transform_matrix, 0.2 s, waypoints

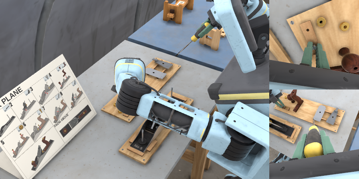R 418 -298 264, 53 37 -77, 57 -82 0, 29. L 555 58 33, 0 0 -100, 84 -55 0, 10. Base. Camera -51 990 1025, 42 -65 -63, -84 -54 0
right matrix: 0.631 0.569 0.527 0.418 0.435 -0.822 0.366 -0.298 0.642 -0.001 -0.767 0.264; gripper: 0.029
left matrix: 0.549 0.836 -0.001 0.555 0.836 -0.549 -0.002 0.058 -0.002 0.000 -1.000 0.033; gripper: 0.010
base: 0.000 0.000 0.000

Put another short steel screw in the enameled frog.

right matrix: 0.630 0.569 0.529 0.418 0.435 -0.822 0.367 -0.298 0.643 -0.001 -0.765 0.265; gripper: 0.000
left matrix: 0.612 0.790 -0.001 0.545 0.790 -0.612 -0.002 0.064 -0.002 0.000 -1.000 0.057; gripper: 0.006
